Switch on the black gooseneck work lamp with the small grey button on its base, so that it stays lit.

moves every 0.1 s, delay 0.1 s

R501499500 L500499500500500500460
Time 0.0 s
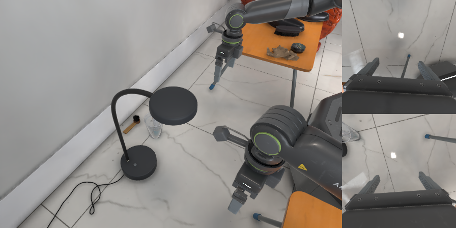C547 R553625422500600500561500580110e621545410 L544622303500600500561500580110e598566254

R499496502500500501500 L496502504499501502460
R495490505501500502500 L490507511498503505460
R491484509502500503500 L481511520496504509500
R486478513503501505500 L472514527494506513460
R484475514503501506500 L467514532494507515460
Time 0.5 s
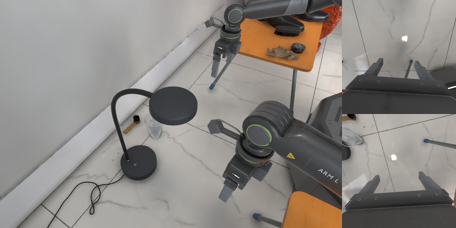C547 R549620425497600502561500579110e620544411 L538626310490599496564509576081e599572262

R484474513503500505500 L464511533494507515460
R484473513503500505500 L462508533493507515460
R485473513503501505500 L461504533493508515460
R486473513503501506500 L460500533493508516469
R486472513504500506500 L460497532494507516500
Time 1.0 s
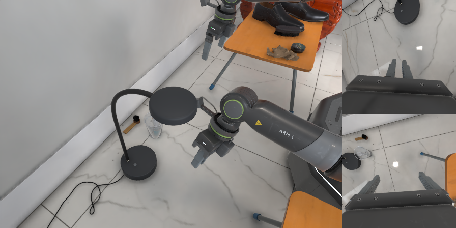C547 R540606433487599508562502579110e618540414 L517631328463592487568537564009e597581289

R487472512504500505500 L459495531494507515500
R487471511503500505500 L458492530494508515500
R488471511503500506500 L458489529494508516500
R488470511503501506500 L457486527493507516500
R489470510503501505500 L456484525493507516500
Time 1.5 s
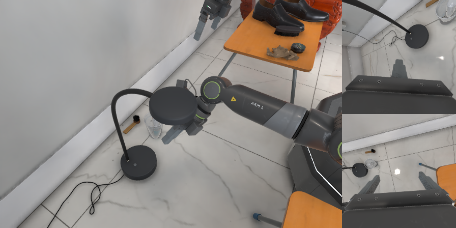C547 R532590440476596514562503579110e617536416 L494628344436576484562562548000e588579308

R489469510503500505500 L456483524494508515500
R490472509503500505500 L458483519495507514500
R492474508503500505500 L461484514495506513500
R494478506502500504500 L468487507496505510500
R496484504501500503500 L476491502497504508500
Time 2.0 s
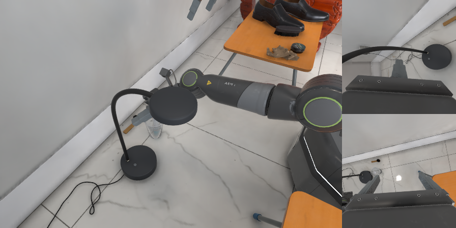C547 R525575445467592520562505579110e615532418 L471621355418555486548581533000e575569323

R499490502 L485495499498503505500
hold
hold
hold
R501499500
hold
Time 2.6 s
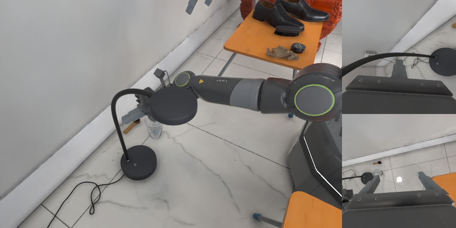C547 R524572446466592520562506579110e614530419 L465619355414550487545584529000e570565326

L501496499
hold
hold
hold
R502500500 L501499500
R502504500e499503500 L501502500e499503503
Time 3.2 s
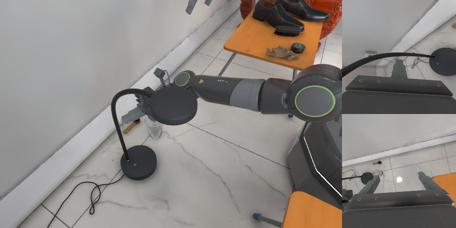C547 R524572446466592520562506579110e614530419 L465619355414550487545584530000e570565325

R501509499e499509500 L501507500e499509502
R501513499e499513500 L501513499e499514502
R501516500e499516500 L501517499e499516502
R501521500e499518500 L501520500e498517504
R502525500e500520500 L501524500e496516506
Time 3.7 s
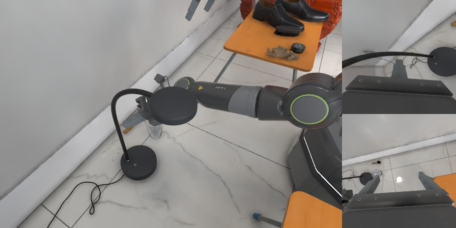C547 R524578445466592520562506579110e614536419 L465625355414550487545584530000e570571325

R502522500e500519500 L501521500e497516505
R501519500e499517500 L501517500e498517503
R501518500e499517500 L501517500e498517503
R501517500e499517500 L501517500e499518502
R501518500e499518500 L501517500e499518502
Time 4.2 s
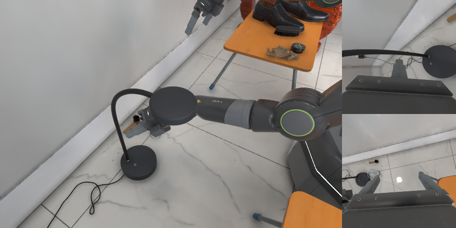C547 R525591446466592520562506579110e615548419 L465638355414550487545584530000e570582326

R501517500e499518500 L501517499e499518502
R501519500e499518500 L501518499e498518502
R501518500e499518500 L501517499e499518502
R501517500e499518500 L501516500e499518502
R501518500e499518500 L500517500e498518502
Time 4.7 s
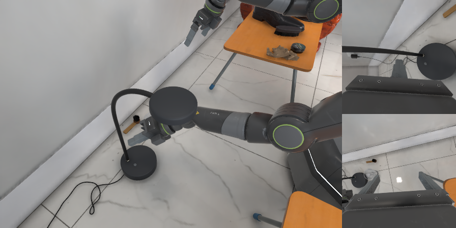C547 R524602446466592520562506579110e615559419 L465649355414550487545584530000e570593326

R501519500e499519500 L501519500e498519502
R501519500e500519500 L501519499e499519502
R501518500e500519500 L501518499e499518502
R501518500e500519500 L501517500e499518502
R501519500e499519500 L500517500e499518502
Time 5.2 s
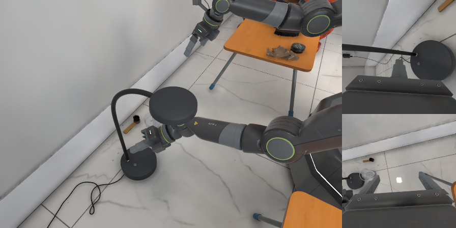C547 R524613446466592520562506579110e614570419 L465660355414550487545584530000e570604326

R501519500e499519500 L501518500e499519502
R501519500e499519500 L501518499e499519502
R501518500e500519500 L501518500e499518502
R501517500e499519500 L500516500e499519501
R501515500e499518500 L500513500e501521499
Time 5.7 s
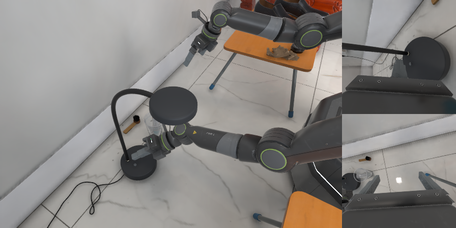C547 R524625446466592520562506579110e614581419 L465671355414550487545584530000e570615326

R501510500e499514500 L501509499e501518498
R501505499e499507500 L501504499e500509500
Le499501502
hold
R501500500 L501499500
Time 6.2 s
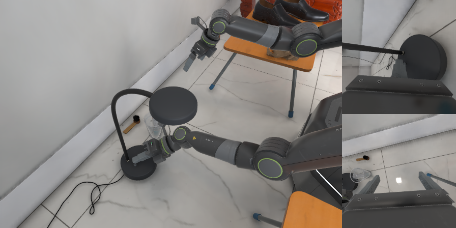C547 R524629445466592520562506579110e614587419 L465676355414550487545584530000e570623325

hold
hold
L500500500
L500502500
L501503500
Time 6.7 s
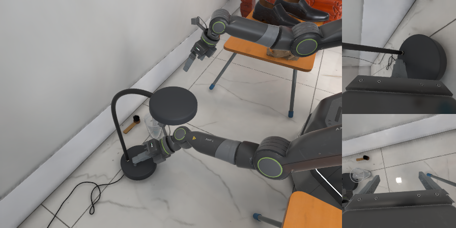C547 R524630446466592520562506579110e614587419 L465677355414550487545584530000e570622326

L501503500
L500503499
L500503499
L501503499
L502503500
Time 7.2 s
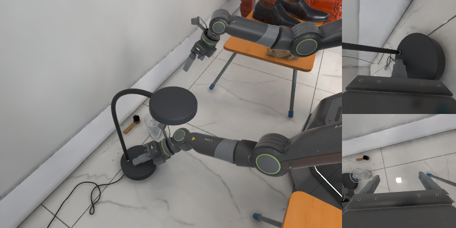C547 R524630446466592520562506579110e614587419 L465679355414550487545584530000e569621327

L502504499
L503505499
L504507499
L505509498
L501499500500500500500
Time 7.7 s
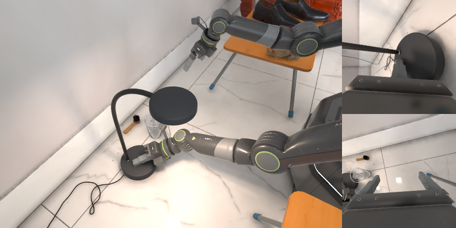C547 R525630446466592520562506579110e614587419 L465680355413548487543585529000e569620328

L501499499500500499500
hold
hold
L501500500
hold
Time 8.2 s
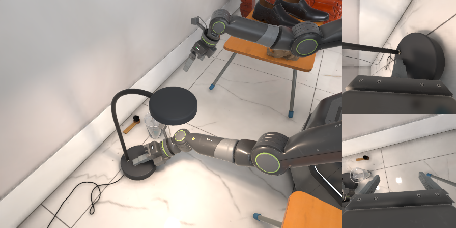C547 R524630446466592520562506579110e614587419 L465680355413549487543585529000e569621328

hold
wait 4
L505492503501499499500
L510483508
L520479518500500498500
L527478526500501498540
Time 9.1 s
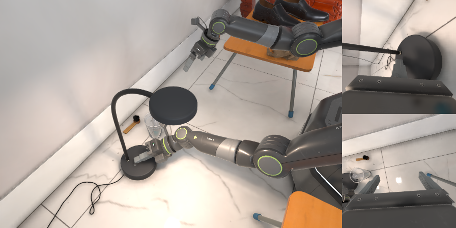C547 R524630446466592520562505579110e614587419 L467677357414550487544585530000e572623326

L532481529500500499540
L533484528500500499540
R501499500 L532487524500500499540
L529489517500500499540
L522492507500500500540
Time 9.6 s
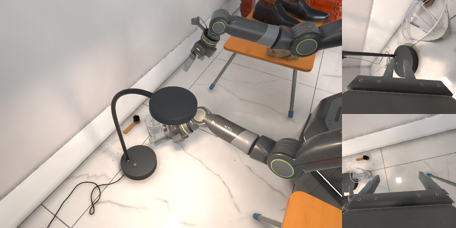C547 R525630446466592520562506579110e614587419 L484667371416552487547583530032e585631330

L514493498500500500540
L507496496500500500540
L502498499500500500535
hold
hold
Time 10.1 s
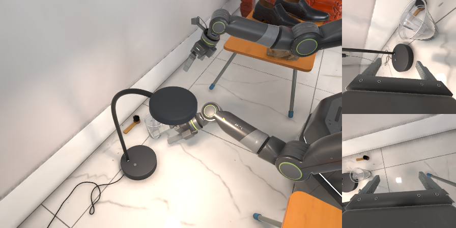C547 R524630446466592520562506579110e614587419 L491665372416553487548582530104e591634330

hold
hold
L500499500
hold
L500499500
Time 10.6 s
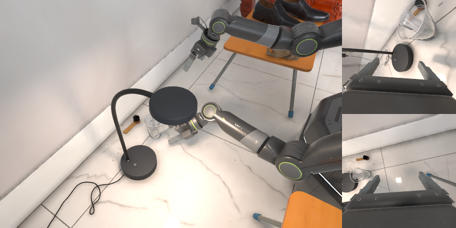C547 R525630446466592520562506579110e614587419 L491665372416553487548582530110e591633330

hold
L500499500
hold
hold
hold
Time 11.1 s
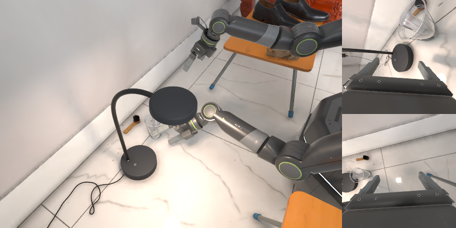C547 R525630446466592520562506579110e614587419 L491665372416553487548582530110e591633330

done
